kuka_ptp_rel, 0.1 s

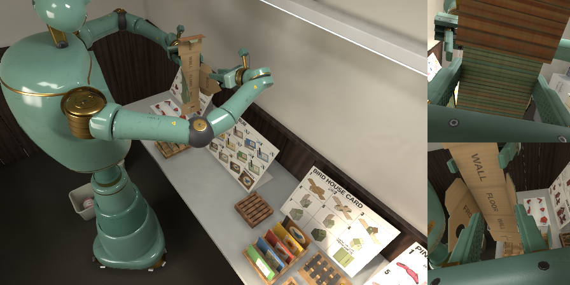R joints 83 35 -68 62 -69 107 70, 502 -121 1449, -29 89 -34, 95 31 0, 38. L joints 89 42 -97 103 12 38 54, 440 -11 1463, 0 -99 12, -100 0 -2, 81. Torso joints 607. Base. Camera 59 -878 1981, 36 59 -72, 89 -46 6

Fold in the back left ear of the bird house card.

R: PTP_REL {A1 -0.66, A2 -1.08, A3 0.41, A4 0.85, A5 0.54, A6 -1.75, A7 1.07}
L: PTP_REL {A1 -0.41, A2 -0.09, A3 0.34, A4 -0.08, A5 0.11, A6 0.06, A7 -0.38}
L: GRIP(70.6)
